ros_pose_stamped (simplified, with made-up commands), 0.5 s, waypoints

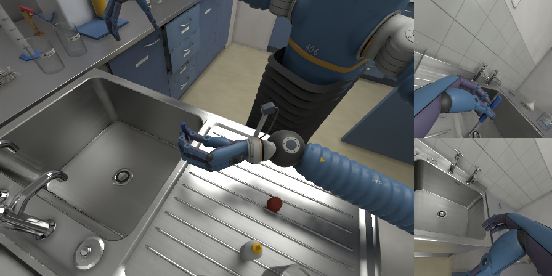R 700 -311 449, 0 0 -100, 100 0 0, 116, tips 15 -27 139, 23 111 142, 6 111 142, -11 112 137. L 751 108 378, 35 -92 -18, -94 -34 -5, 7, tips 14 -30 144, 23 -53 142, 6 -51 142, -10 -47 138. Camera 881 359 748, -36 -47 -80, -83 55 5
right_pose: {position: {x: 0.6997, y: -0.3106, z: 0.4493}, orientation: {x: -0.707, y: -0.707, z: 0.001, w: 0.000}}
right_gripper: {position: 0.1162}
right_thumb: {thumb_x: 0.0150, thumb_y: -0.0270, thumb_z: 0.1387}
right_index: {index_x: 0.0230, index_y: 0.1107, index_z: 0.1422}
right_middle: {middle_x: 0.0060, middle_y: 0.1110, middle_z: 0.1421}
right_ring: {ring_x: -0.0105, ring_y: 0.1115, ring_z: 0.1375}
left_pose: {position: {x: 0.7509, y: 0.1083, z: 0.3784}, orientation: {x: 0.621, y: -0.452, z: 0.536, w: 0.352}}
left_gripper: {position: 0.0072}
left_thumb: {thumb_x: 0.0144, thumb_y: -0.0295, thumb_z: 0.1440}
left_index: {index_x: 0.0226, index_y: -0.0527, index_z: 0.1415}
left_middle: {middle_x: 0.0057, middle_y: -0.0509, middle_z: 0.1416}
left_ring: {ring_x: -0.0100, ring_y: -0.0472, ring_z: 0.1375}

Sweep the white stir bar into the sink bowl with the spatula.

right_pose: {position: {x: 0.6992, y: -0.3107, z: 0.4486}, orientation: {x: -0.707, y: -0.707, z: 0.001, w: 0.000}}
left_pose: {position: {x: 0.7530, y: 0.1031, z: 0.3776}, orientation: {x: 0.621, y: -0.451, z: 0.536, w: 0.352}}
left_gripper: {position: 0.0000}
left_thumb: {thumb_x: 0.0163, thumb_y: -0.0502, thumb_z: 0.1424}
left_index: {index_x: 0.0211, index_y: -0.0440, index_z: 0.1378}
left_middle: {middle_x: 0.0054, middle_y: -0.0422, middle_z: 0.1371}
left_ring: {ring_x: -0.0107, ring_y: -0.0460, ring_z: 0.1365}
